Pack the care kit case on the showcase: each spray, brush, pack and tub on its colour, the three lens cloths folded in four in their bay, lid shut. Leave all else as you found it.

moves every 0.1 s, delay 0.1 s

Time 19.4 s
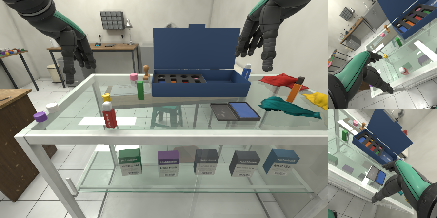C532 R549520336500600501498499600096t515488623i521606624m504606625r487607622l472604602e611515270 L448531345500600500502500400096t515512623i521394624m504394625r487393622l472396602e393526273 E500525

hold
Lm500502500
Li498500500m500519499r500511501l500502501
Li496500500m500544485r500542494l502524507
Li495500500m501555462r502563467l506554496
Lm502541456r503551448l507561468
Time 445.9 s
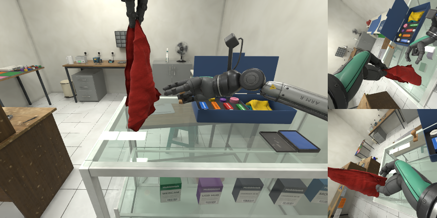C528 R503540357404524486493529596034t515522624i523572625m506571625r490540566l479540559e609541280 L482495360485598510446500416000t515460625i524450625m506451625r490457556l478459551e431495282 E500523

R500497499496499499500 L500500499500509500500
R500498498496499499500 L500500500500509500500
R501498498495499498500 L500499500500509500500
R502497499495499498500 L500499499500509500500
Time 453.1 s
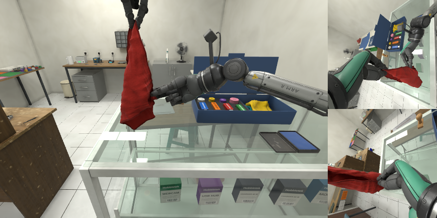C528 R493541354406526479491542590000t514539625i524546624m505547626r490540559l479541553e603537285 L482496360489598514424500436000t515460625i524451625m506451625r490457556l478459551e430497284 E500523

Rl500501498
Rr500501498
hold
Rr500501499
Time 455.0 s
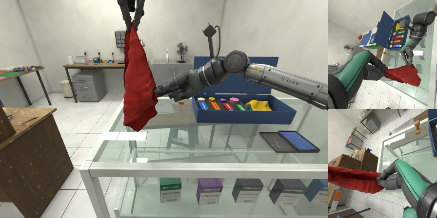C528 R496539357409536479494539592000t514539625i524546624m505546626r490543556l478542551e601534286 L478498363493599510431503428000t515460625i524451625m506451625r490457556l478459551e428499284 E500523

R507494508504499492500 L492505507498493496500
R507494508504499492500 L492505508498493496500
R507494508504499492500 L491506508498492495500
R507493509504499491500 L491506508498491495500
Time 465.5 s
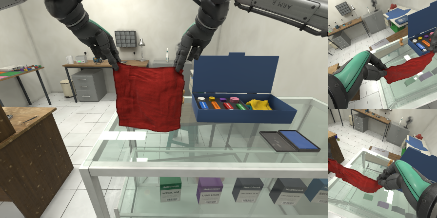C528 R511524375465594501499498600000t514540625i524546624m505546625r490543556l478542551e582511290 L462524375534594501500501400000t515460625i524450625m506452625r490457556l478459551e407513282 E500523

R501498527503500500500 L501498527503499500500
R500498523 L500499524
R500499519502501500500 L500498520502500500500
R500499515502501500500 L500499515502500500500
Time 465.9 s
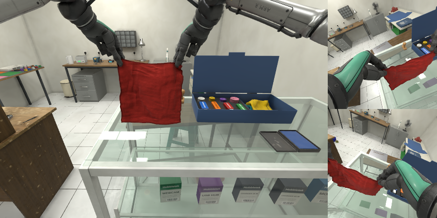C528 R511523384465594503499496600000t514540625i524546624m505546625r490543556l478542551e573512293 L462524384534594503501503400000t515460625i524450625m506452625r490457556l478459551e415513287 E500523

R500499510502500500500 L500499510
R500499505 L500499505
hold
hold
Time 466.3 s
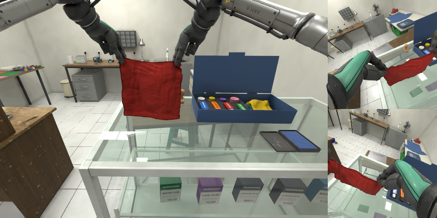C528 R511523388465594505499494600000t514540625i524546624m505546625r490543556l478542551e571512294 L463524388534594504500505400000t515460625i524450625m506452625r490457556l478459551e418513289 E500523

hold
hold
hold
hold
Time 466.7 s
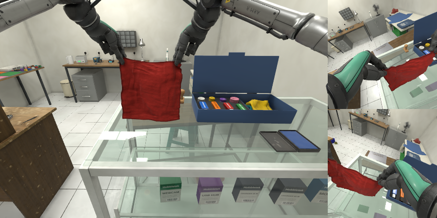C528 R511523388465594505499494600000t514540625i524546624m505546625r490543556l478542551e571512294 L462524388534594505501505400000t515460625i524450625m506452625r490457556l478459551e418513289 E500523

hold
hold
hold
hold
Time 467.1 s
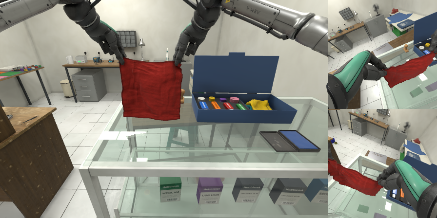C528 R511523388465594505499494600000t514540625i524546624m505546625r490543556l478542551e571512294 L462524388534594505501505400000t515460625i524450625m506452625r490457556l478459551e418513289 E500523

hold
hold
hold
hold
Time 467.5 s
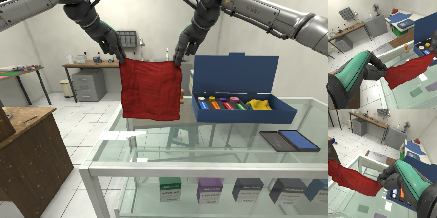C528 R511523388465594505499494600000t514540625i524546624m505546625r490543556l478542551e571512294 L462524388534594505501505400000t515460625i524450625m506452625r490457556l478459551e418513289 E500523

hold
R500502499499500500500 L500503499
R500505498498500500500 L500508498499500499500e494500497
R499509496497500500500 L500513496498500499500
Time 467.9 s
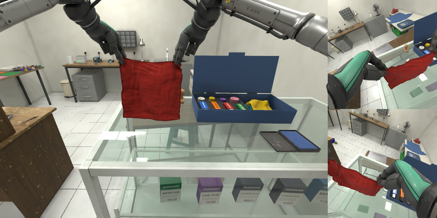C528 R511524388465594504499495600000t514540625i524546624m505546625r490543556l478542551e571512294 L462525388534594505501505400000t515460625i524450625m506452625r490457556l478459551e417514288 E500523

R500511494497500499500 L500514493497500500500
R500513491497501499500 L500518490
R500513487497501500500 L501518487498500500500
R500512483 L500517483
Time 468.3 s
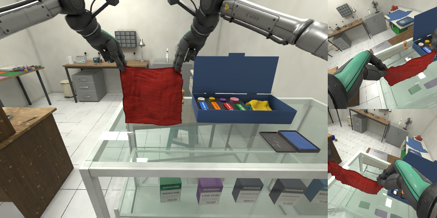C528 R510529385466594501500499600000t514540625i524546624m505546625r490543556l478542551e575514294 L463532385534594502501502400000t515460625i524450625m506452625r490457556l478459551e411516286 E500523

R500511479 L500514479
R500509475 L500511475
R500508473 L500510473
R499508474e520498490 L499510474
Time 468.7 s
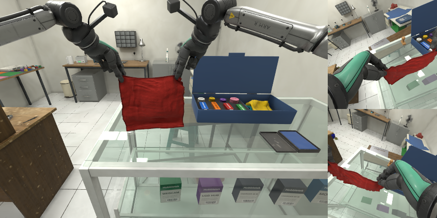C528 R511534376466594500500500600000t514540625i524546624m505546625r490543556l478542551e585515291 L463538376534594501501501400000t515460625i524450625m506452625r490457556l478459551e402519281 E500523

R499510475 L499511475
R500511476 L500511477
R500511478 L500512478e486503487
R500511481 L500510481e488500487
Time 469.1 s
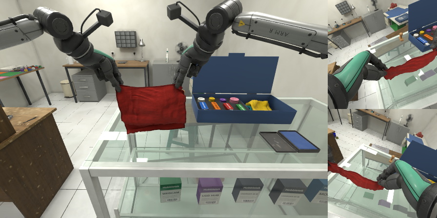C528 R511538366466594500500499600000t514540625i524546624m505546625r490543556l478542551e593515287 L463542365535594501501501400000t515460625i524450625m506452625r490457556l478459551e395521275 E500523

R500510484 L500508484e491503491
R500507488 L500506488e493503493
R500505492 L500505492
R500502496 L500502496
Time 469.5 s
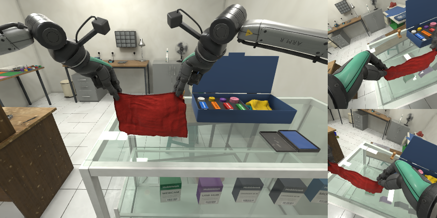C528 R511542359466594500500500600000t514540625i524546624m505546625r490543556l478542551e596516285 L463546359535594501501501400000t515460625i524450625m506452625r490457556l478459551e391522272 E500523

hold
hold
hold
hold
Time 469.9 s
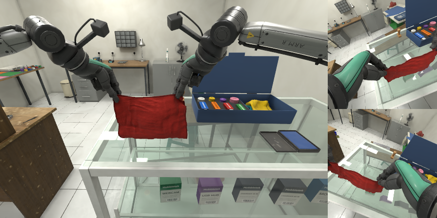C528 R511542359466594500500500600000t514540625i524546624m505546625r490543556l478542551e596516285 L463546359535594501501501400000t515460625i524450625m506452625r490457556l478459551e391522271 E500523

hold
hold
R500502497 L500501497
R500505495 L500504495
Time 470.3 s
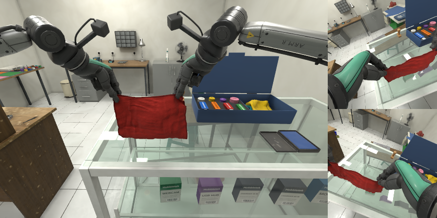C528 R511543358466594500500500600000t514540625i524546624m505546625r490543556l478542551e597516285 L463546358535594501500501400000t515460625i524450625m506452625r490457556l478459551e391522271 E500523

R500509492 L500508492499499500500
R500512489500499500500 L499511489
R500515486 L499514486
R500517484 L500516484
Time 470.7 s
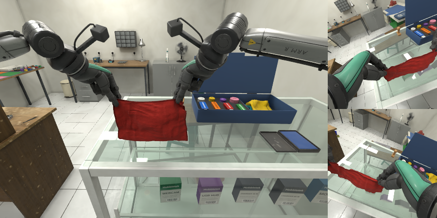C528 R511548354466594500499500600000t514540625i524546624m505546625r490543556l478542551e599518283 L463551354535594501501500400000t515460625i524450625m506452625r490457556l478459551e388524269 E500523

R499519483 L500518482
R500520483 L500519482
R500520482 L500519483
R500520482 L500519483501500500500
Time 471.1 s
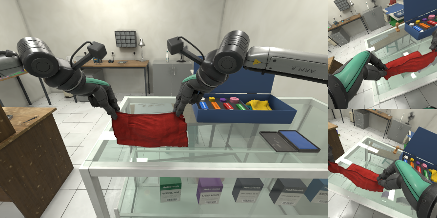C528 R511555348466594500499500600000t514540625i524546624m505546625r490543556l478542551e604521281 L463558347535594501501500400000t515460625i524450625m506452625r490457556l478459551e385527264 E500523

R500519483501500500500e507502494 L500520483502500500500
R500519484502500499500 L500519484502500500500
R500516486503500499500 L499517486502500500500
R500514488 L500514488
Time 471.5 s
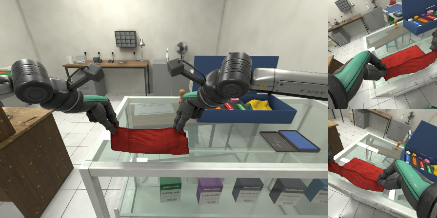C528 R511563341466594502499498600000t514540625i524546624m505546625r490543556l478542551e607522279 L463566341534594503501503400000t515460625i524450625m506452625r490457556l478459551e381531259 E500523

R500510491501499500500 L500511491501500500500
R500508494501500500500 L500508494501500501500
L500504497
R500501499
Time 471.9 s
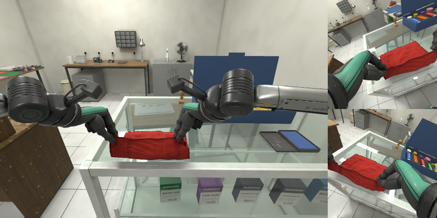C528 R511567338466594504499495600000t514540625i524546624m505546625r490543556l478542551e608523278 L463570337534594505501505400000t515460625i524450625m506452625r490457556l478459551e380533257 E500523

hold
hold
R501500503 L500499503
R501500508498500500500 L501499508498501500500
R501501513497500500500 L502500513497501500500e506494510
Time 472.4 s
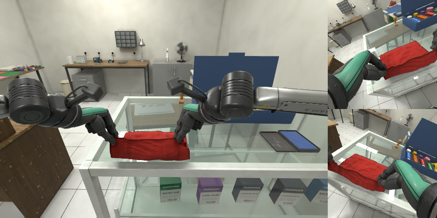C528 R511567340466594502499497600000t514540625i524546624m505546625r490543556l478542551e607524279 L463570339534594503501503400000t515460625i524450625m506452625r490457556l478459551e381532258 E500523

R502501517496500499500 L502501517496500501500
R503502520495500499500 L502500521495500501500
R503502522494500499500 L502500523494500501500
R503503523493500498500 L502501523493500502500
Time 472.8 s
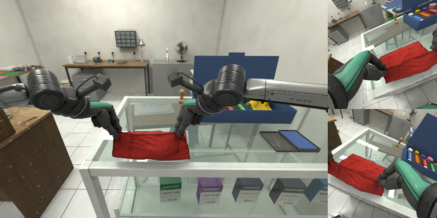C528 R512568347467594496499504600000t514540625i524547624m505546625r490543556l478542551e604524282 L464570347533594497500496400000t515460625i524450625m506452625r490457556l478459551e385530266 E500523

R502505523493500498500 L502503523493500502500
R502506523493499498500 L503505523493501503500
R502508523493499497500 L502507523493501503500
R503510522493500497500 L502508522493500503500e521495520
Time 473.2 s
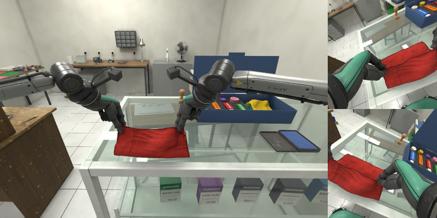C528 R513571356471595485498515599000t514540625i524547624m505546626r490543556l478542551e597525288 L465573356529595486500485401000t515459625i524450626m506452625r490457556l478459551e393528275 E500523

R502512521493500497500 L502511522493500503500
R502513520493499497500 L502511521493501503500
R502514519493499497500 L502514519493501503500
R502514518493500497500 L502514518493500503500
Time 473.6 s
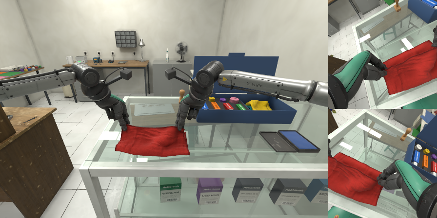C528 R514577365476594474498526597000t514540625i524547625m505546626r490543556l478542551e588527293 L465578365525594475500474403000t515459625i524450626m506452625r490457556l478459551e402528284 E500523

R501516516493500497500 L502515516493500503500
R501516514494500498500 L501514514494500502500
R501514511495500499500 L501513511495500501500
R501511508497500499500 L500510508497500501500
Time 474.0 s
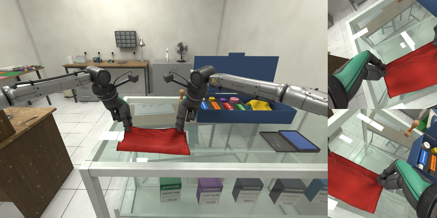C528 R514583370478591465499535594000t514540625i524547625m505546626r490543556l478542551e580531297 L465584370522591466500465406000t515459625i524450626m506452625r490457556l478459551e411531290 E500523

R500508505498499499500 L500508505498500501500
hold
L501501501
R500499500
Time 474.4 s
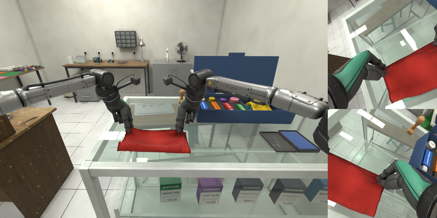C528 R514585372480591463498537593000t514540625i524547625m505546626r490543556l478542551e577532298 L465586372522591464500463407000t515459625i524450626m506452625r490457556l478459551e413532292 E500523

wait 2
R500500500i497495498m500494496 Lt501486495i498509497m500506497
Rt502508496i499501500m501501498r500499502l500499501 Lt500498499i501497501m501494501r500501502l500501501
Rt501495499i501512502m502514500r500497506l501497503 Lt499523501i503472503m501477502r501503506l501502506
Rt501485500i501520501m501519500r500498508l501498507 Lt500536500i499457500m500458500r500502508l501502505
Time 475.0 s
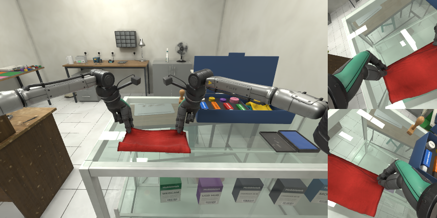C528 R514586372480591464499537593000t514541624i524548625m505548625r490542557l478541552e577532298 L466586372522591464501463407000t516460625i525449626m507449626r490458557l478459552e413532292 E500523

Rt501483500i501520501m501517500r500499507 Lt500535499i499466499m499466499r500501507
Rt500488500i499514499m500512500l500500504 Lt500523498i498481497l500500502
Rt500495500i499506499m500505500r500500502 Li498486497m499482499r500500502
Rt500499500l500500501 Li498489497m499483499r500500502l500500502
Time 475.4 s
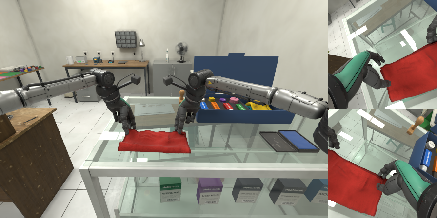C528 R514585372480591464499537593029t515524624i524569626m506568625r490541565l478539558e577532299 L466586372522591465500464407069t515498625i525412627m506416625r490459565l478461557e413532292 E500523

Rr500499501 Li498490497m499483499
L499504500i499494498m500484500l501500502
Li500497499m500485500
Li501503501m500485500
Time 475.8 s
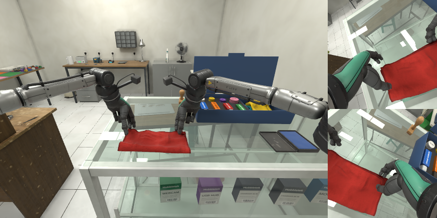C528 R514585372480591464499537593030t515524624i523569626m506569625r490540566l478539559e577532299 L466585372522591465501464407081t515501624i522400623m506408624r490459566l479461559e413532292 E500523

Li501505502m500485500
Lm499485501
hold
Li500501500m499485501
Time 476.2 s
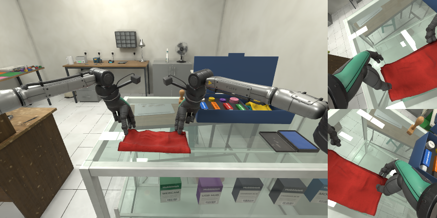C528 R514585372480591464499537593030t515524624i523569626m506569625r490540566l478539559e577532299 L466585372522591465501464407080t515501624i523405625m506406624r490459567l479461559e413532292 E500523

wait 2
L499506501
R500498502 L499502502
R500495503 L499497503m500486500
R500492503 L499490503498501500500
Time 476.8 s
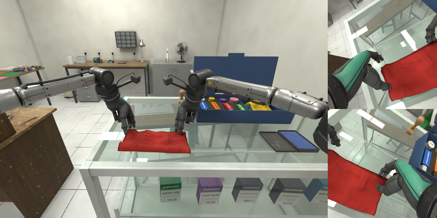C528 R514585372480591464499537593030t515524624i523569626m506569625r490540566l478539559e577532299 L465584372521591465501464407082t515501624i523406625m506401626r490459567l479461559e413531292 E500523

R501489502 L499483502m500494500
R501485501 L500477501500503500500m500506500
R502481501 L502478499502507500500m500512500e504489501
R504478500501500500500 L505484497504511500500m500511500
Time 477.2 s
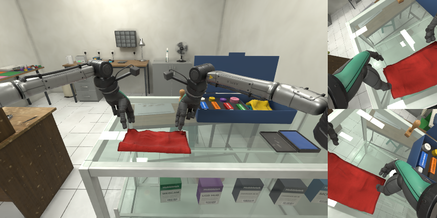C528 R515578373480591464499537593030t515524624i523569626m506569625r490540566l478539559e576530298 L465576373520591464496464407083t515501624i523406625m506399625r490459567l479461559e415528292 E500523

R507478498502500500500 L507491496505513501500
R511479496503500500500e513487494 L508495496505514500500
R514480494504501500500 L508496495505514500500m500501500
R515481493504501500500 L508496494504514500500
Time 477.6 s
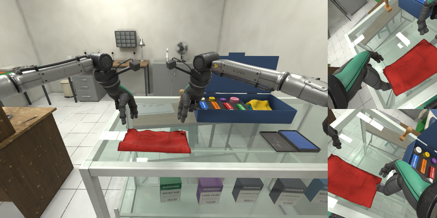C528 R518571372480592467499534594030t515524624i523569626m506569625r490540566l478539559e581525296 L468573371513594467480470407080t515501624i523406625m506405625r490459567l479461559e414527291 E500523

R516482492504500500500 L508496494504514501500
R516481492505500500500 L508496495505514500500
R516482492505500500500 L508496495505514500500
R516482492504500500500 L507496494505514500500
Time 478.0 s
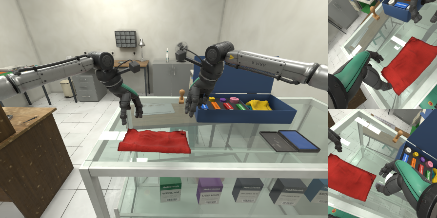C528 R526562369479594475500526597030t515524624i523569626m506569625r490540566l478539559e590522291 L471571369505596472459477412080t515501624i523406625m506405625r490459567l479461559e413528291 E500523

R516482492504500500500 L507495494505514500500
R517483491504500500500 L508495495505514500500
R518485491504500499500 L508496495505514501500
R519486490504500499500 L508496495504514500500
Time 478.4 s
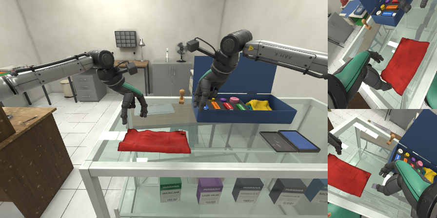C528 R533555366480596481500520598030t515524624i523569626m506569625r490540566l478539559e598520286 L475570367499598479441483421080t515501624i523406625m506405625r490459567l479461559e412529291 E500523

R519488490504500499500 L507496495504515500500e500500500
R519490489503499499500e517496484 L508499495504515500500
R520491488503499498500e516497485 L509501495504514499500
R520491488503500498500 L509500495503514498500
